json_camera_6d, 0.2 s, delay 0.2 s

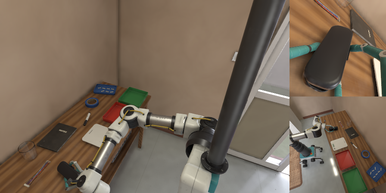R -401 409 932, -70 2 72, 52 -67 52, 58, tips 0 -47 198, 29 16 199, -22 14 197. Base. Camera 938, 10 -81 -58
{"arm": {"position": [-0.401, 0.409, 0.932], "rotation": [-0.492, -0.740, -0.459, 0.524, -0.672, 0.523], "gripper": 0.058, "thumb": [0.000, -0.047, 0.198], "index": [0.029, 0.016, 0.199], "middle": [-0.022, 0.014, 0.197]}, "base": [0.000, 0.000, 0.000]}

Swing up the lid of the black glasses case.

{"arm": {"position": [-0.401, 0.408, 0.931], "rotation": [-0.487, -0.736, -0.470, 0.529, -0.677, 0.512], "gripper": 0.057, "thumb": [0.000, -0.048, 0.198], "index": [0.030, 0.017, 0.199], "middle": [-0.023, 0.015, 0.197]}, "base": [0.000, 0.000, 0.000]}
